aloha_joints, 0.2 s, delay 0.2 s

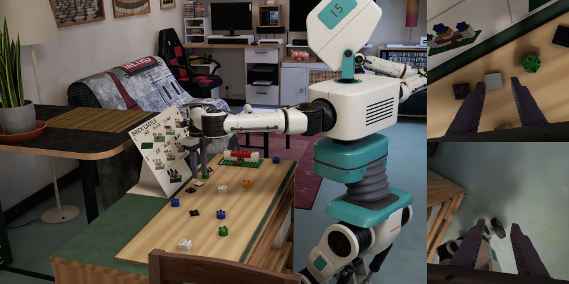R joints 134 92 -111 133 -74 108 -97, 280 -370 194, 0 0 -100, -63 -78 0, 44. L joints 92 58 -99 87 -88 83 39, 502 366 61, 0 0 -100, 18 -98 0, 44. Torso joints 329. Base. Camera -897 1406 803, 74 -59 -33, -64 -77 -4
[1.602, 1.009, -1.723, 1.515, -1.543, 1.446, 0.689, 0.35, 2.347, 1.600, -1.935, 2.314, -1.298, 1.886, -1.699, 0.34, 0.329, 0.000, 0.000, 0.000]

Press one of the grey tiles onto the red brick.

[1.612, 1.032, -1.739, 1.524, -1.539, 1.438, 0.664, 0.35, 2.349, 1.598, -1.932, 2.313, -1.295, 1.889, -1.697, 0.34, 0.328, 0.000, 0.000, 0.000]
